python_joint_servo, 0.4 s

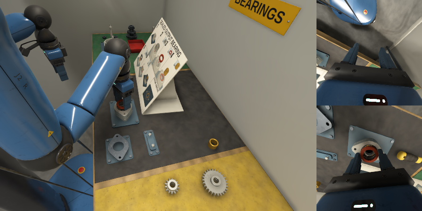R joints -31 -7 116 0 -108 28, 342 -57 66, 0 0 -100, -5 100 0, 51. L joints 0 -38 142 0 -105 0, 205 216 99, 0 0 -100, 0 100 0, 60. Torso joints 804. Base. Camera 119 -483 537, 50 49 -71, 76 -64 9
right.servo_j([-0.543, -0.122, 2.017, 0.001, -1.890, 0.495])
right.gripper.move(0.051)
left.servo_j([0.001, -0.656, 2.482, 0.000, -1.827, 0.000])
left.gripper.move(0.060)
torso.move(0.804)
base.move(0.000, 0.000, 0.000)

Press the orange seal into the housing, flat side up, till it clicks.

right.servo_j([-0.544, -0.126, 2.001, 0.001, -1.869, 0.495])
right.gripper.move(0.040)
left.servo_j([0.000, -0.656, 2.482, 0.000, -1.827, 0.000])
